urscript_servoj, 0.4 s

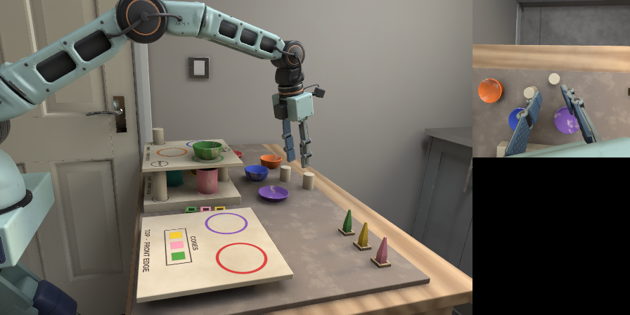R joints -7 52 4 53 -1 62 -6, 737 114 110, 23 6 -97, 26 -97 0, 49. Torso joints 328. Base. Camera 331 -643 366, 27 92 -30, 96 -28 2
servoj([-0.1199, 0.9021, 0.0634, 0.9299, -0.0258, 1.0759, -0.1011])
rq_move(165)
set_torso([0.328])
set_base([0.000, 0.000, 0.0000])

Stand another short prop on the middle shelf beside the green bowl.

servoj([-0.1128, 0.9831, 0.0538, 0.8314, -0.0222, 1.0648, -0.0815])
